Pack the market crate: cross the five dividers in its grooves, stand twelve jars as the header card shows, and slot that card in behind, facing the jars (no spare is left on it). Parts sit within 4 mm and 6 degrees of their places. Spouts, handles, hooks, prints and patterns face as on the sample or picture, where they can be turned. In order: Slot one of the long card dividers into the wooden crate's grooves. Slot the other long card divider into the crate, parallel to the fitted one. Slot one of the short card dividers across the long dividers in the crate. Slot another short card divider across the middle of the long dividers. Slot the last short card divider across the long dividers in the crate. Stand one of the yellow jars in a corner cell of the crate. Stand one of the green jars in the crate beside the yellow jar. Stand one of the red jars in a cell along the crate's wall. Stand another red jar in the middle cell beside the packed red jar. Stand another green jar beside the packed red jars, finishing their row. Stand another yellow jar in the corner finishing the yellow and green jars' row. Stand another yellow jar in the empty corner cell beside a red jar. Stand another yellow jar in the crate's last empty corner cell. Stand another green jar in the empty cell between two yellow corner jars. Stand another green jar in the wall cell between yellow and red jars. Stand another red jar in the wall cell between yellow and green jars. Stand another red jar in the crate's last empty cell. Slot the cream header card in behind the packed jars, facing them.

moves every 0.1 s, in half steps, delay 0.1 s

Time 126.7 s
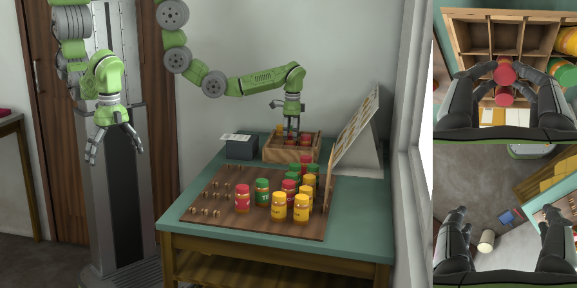C519 R429622572500600500580500560126t518426647i518574647m482574647r482426647e395585636 L576655705500600500527500596024t519520646i518480646m482481646r482519645e500603713

Lt500507500i500493500m500492500r500508500
Lt500506501i500491501m500490501r500508501
Lm500491501r500506501
L497488501i500497501m500497501
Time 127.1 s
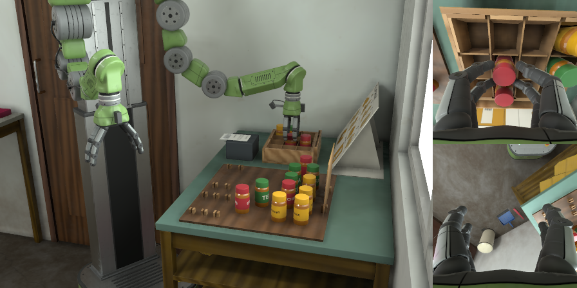C519 R429622572500600500580500561126t518426647i518574647m482574647r482426647e395585636 L576655705500600500527500596037t519526646i518473646m482473646r482526646e500603713

L497470501t500501500
L499456502i500501500
L499454502
L497464501
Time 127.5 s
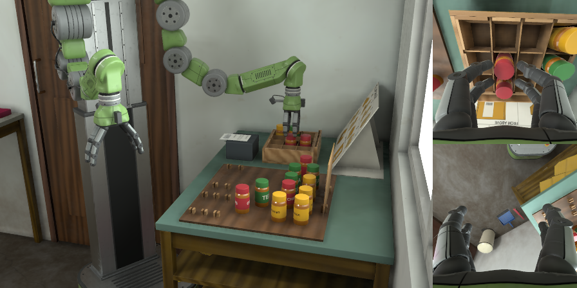C519 R429622572500600500580500561126t518426647i518574647m482574647r482426647e395585636 L576648705500600500527500596040t519528646i518472647m482472647r482527646e501601713

L497480501
hold
hold
B500500499
B503499491
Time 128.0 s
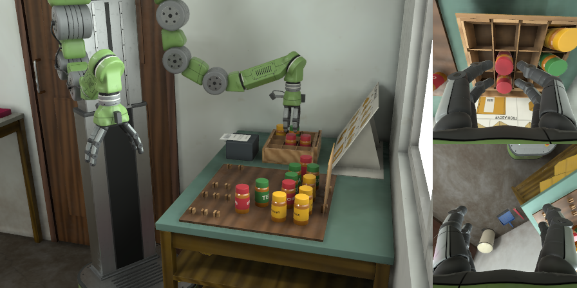C519 R429622572500600500580500560126t518426647i518574647m482574647r482426647e395585636 L576646705500600500527500596040t519528646i518472647m482472647r482527646e501600713

B508497475
B514496457
L497498493 B519495443
B522493435
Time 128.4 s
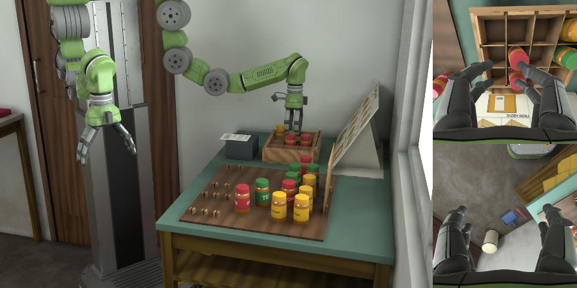C519 R421621569500600500583500555126t518426647i518574647m482574647r482426647e391585634 L577646692500600499533501594040t519528646i518472647m482472647r482527646e503600704

B523492432
B522493434
B519495442
B515496455
